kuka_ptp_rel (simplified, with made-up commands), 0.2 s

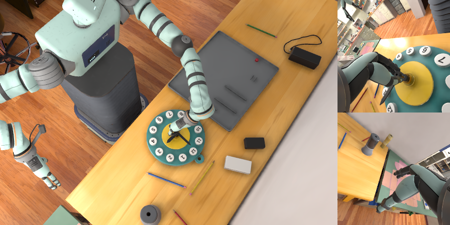R joints 126 141 -95 131 -121 88 -169, 361 -482 262, 1 0 -100, 94 -34 1, 81, tips 13 -10 103, 18 89 104, 3 90 105. L joints 92 18 -57 46 137 -98 -44, 578 -51 102, 0 0 -100, 43 90 0, 12, tips 13 -26 105, 21 -50 107, 5 -52 106. Torso joints 157. Base. Camera 779 -375 1198, -23 31 -92, 79 61 1

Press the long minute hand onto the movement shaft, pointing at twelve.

L: PTP_REL {A1 -0.61, A2 0.30, A3 -0.08, A4 0.79, A5 -0.81, A6 1.09, A7 0.38}
L: GRIP(0.0)
